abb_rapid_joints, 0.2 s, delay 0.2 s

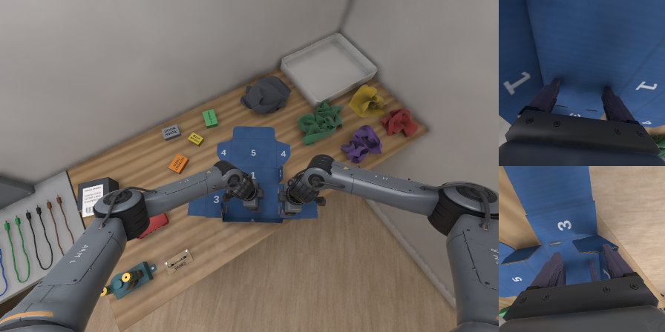R joints 58 36 -96 97 -60 -23 55, 380 -130 88, -2 15 -99, -100 2 2, 76. L joints 48 11 -90 66 -48 -20 39, 412 -37 18, -1 -31 -95, 100 -3 0, 79. Torso joints 713. Base. Head 0 69. Camera 217 0 900, 36 0 -93, 0 -100 0
T_ROB_R: MoveAbsJ [57.8,35.7,-96.5,96.6,-59.7,-22.5,54.8], vmax, fine, tool0;
T_ROB_R: g_MoveTo 76.0;
T_ROB_L: MoveAbsJ [47.7,11.4,-90.5,66.3,-48.4,-19.5,38.9], vmax, fine, tool0;
T_ROB_L: g_MoveTo 79.5;
Set_torso [712.7];
Set_base [0.0,0.0,0.0];
Set_head [0.0,68.7];

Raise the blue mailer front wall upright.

T_ROB_R: MoveAbsJ [58.0,33.8,-96.3,91.3,-58.7,-21.6,51.8], vmax, fine, tool0;
T_ROB_R: g_MoveTo 72.0;
T_ROB_L: MoveAbsJ [46.5,11.3,-91.3,65.5,-46.7,-19.5,38.0], vmax, fine, tool0;
T_ROB_L: g_MoveTo 79.1;
Set_torso [711.1];
